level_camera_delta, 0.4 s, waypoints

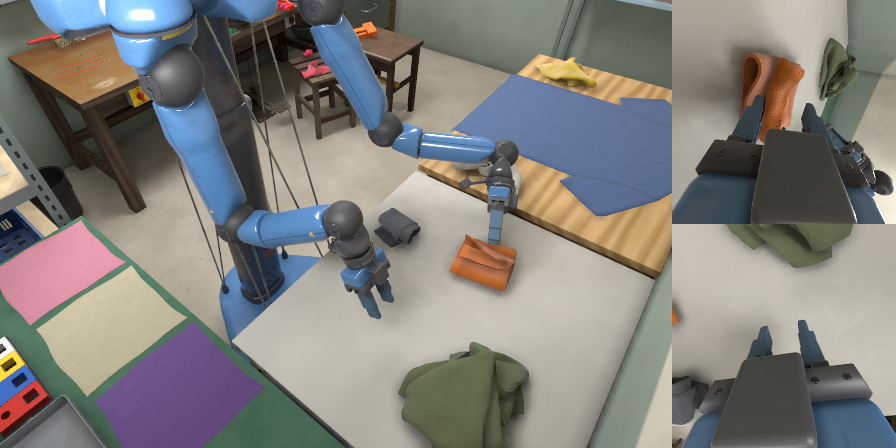R 70 796 523, 33 91 -26, -61 0 -79, 40. L 376 838 744, -18 57 -80, -29 -81 -51, 56. Base. Camera 1047, -2 72 69, 100 3 0

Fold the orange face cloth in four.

R500500500 L508493515509501495500 B500500500
